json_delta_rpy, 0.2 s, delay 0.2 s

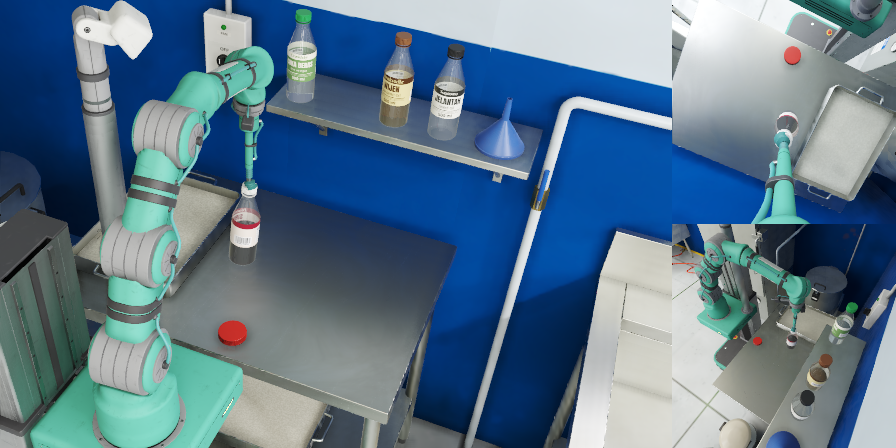R 7 584 244, 0 0 -100, -83 -56 0, 40. Camera 664 -753 1365, -24 73 -64, 93 36 6

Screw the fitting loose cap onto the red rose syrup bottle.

{"arm": {"rotation": {"roll": 0.0, "pitch": -0.1, "yaw": -18.3}}}
